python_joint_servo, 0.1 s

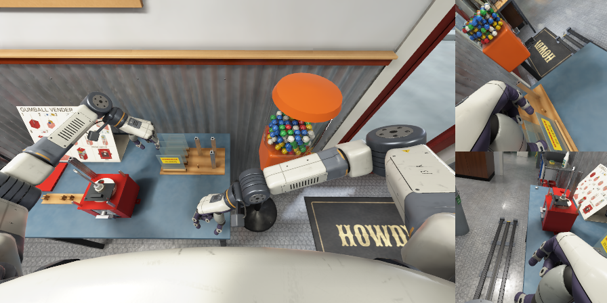R joints 65 28 -113 118 61 -27 30, 242 63 259, -44 14 -89, 28 96 1, 28, tips 15 17 125, 15 76 126, 7 43 74, -10 40 66, -21 39 60. L joints 44 47 -46 71 97 -80 -83, 543 307 275, 0 0 -100, 3 100 0, 27, tips 15 -18 124, 15 -76 126, 6 -44 74, -10 -40 66, -22 -39 60. Torso joints 946. Base. Head 0 56. Camera 121 0 865, 56 0 -83, 0 -100 0
right.servo_j([1.143, 0.491, -1.966, 2.055, 1.060, -0.474, 0.530])
right.gripper.move(0.028)
right.move_thumb(0.015, 0.017, 0.125)
right.move_index(0.015, 0.076, 0.126)
right.move_middle(0.007, 0.043, 0.074)
right.move_ring(-0.010, 0.040, 0.066)
right.move_little(-0.021, 0.039, 0.060)
left.servo_j([0.766, 0.824, -0.807, 1.236, 1.695, -1.402, -1.453])
left.gripper.move(0.027)
left.move_thumb(0.015, -0.018, 0.124)
left.move_index(0.015, -0.076, 0.126)
left.move_middle(0.006, -0.044, 0.074)
left.move_ring(-0.010, -0.040, 0.066)
left.move_little(-0.022, -0.039, 0.060)
torso.move(0.946)
base.move(0.000, 0.000, 0.000)
head.move(-0.002, 0.977)

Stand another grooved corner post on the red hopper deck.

right.move_little(-0.021, 0.039, 0.059)
left.servo_j([0.775, 0.712, -0.841, 1.225, 1.622, -1.340, -1.375])
left.move_thumb(0.015, -0.017, 0.125)
left.move_middle(0.007, -0.044, 0.074)
left.move_ring(-0.010, -0.040, 0.065)
left.move_little(-0.021, -0.039, 0.060)
head.move(-0.003, 0.977)
